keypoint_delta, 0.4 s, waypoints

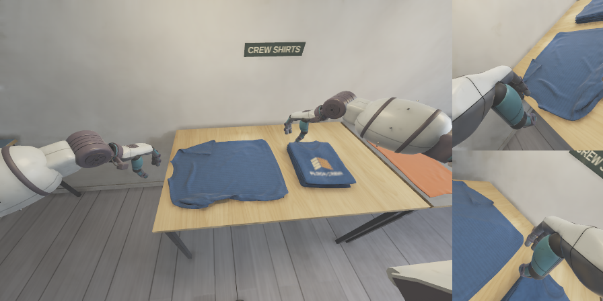R 348 496 610, -1 100 1, -42 -1 91, 50, tips 21 23 153, 30 93 155, 6 93 155. L -332 525 412, 0 100 1, -35 1 -94, 49, tips 22 -23 153, 29 -93 155, 6 -93 154. Base. Head -5 45. Camera 744, 0 71 71, 100 0 0

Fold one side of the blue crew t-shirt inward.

R490517448497500493504501505t500500500i500499500m500499500 L552520472508506527500493520t500499500i500501500m500501500
